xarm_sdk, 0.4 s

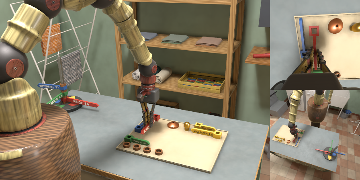R 545 -353 875, 0 0 -100, -29 -96 0, 9. Base. Camera -784 -541 1619, 90 17 -39, 17 -99 -4
arm.set_servo_cartesian([545.2, -352.7, 875.3, -179.9, 0.1, -17.0])
arm.set_gripper_position(56)
base.move(0.0, 0.0, 0.0)

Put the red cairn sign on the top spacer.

arm.set_servo_cartesian([562.5, -309.1, 952.3, -179.7, 0.1, -8.6])
arm.set_gripper_position(0)
base.move(-0.1, 0.0, 0.0)
